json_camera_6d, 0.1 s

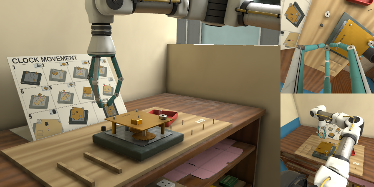R -115 29 819, 0 98 20, 74 14 -65, 20, tips 0 -16 199, 13 8 200, -15 8 199. Base. Camera 320, 0 -98 -20
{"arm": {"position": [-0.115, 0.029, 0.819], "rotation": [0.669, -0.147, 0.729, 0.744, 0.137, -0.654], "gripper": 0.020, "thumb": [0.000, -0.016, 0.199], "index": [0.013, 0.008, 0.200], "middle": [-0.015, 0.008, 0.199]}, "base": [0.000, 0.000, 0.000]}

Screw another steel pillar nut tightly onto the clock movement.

{"arm": {"position": [-0.087, 0.037, 0.798], "rotation": [0.253, -0.190, 0.948, 0.967, 0.047, -0.249], "gripper": 0.004, "thumb": [0.000, -0.011, 0.198], "index": [0.006, 0.004, 0.198], "middle": [-0.008, 0.005, 0.197]}, "base": [0.000, 0.000, 0.000]}
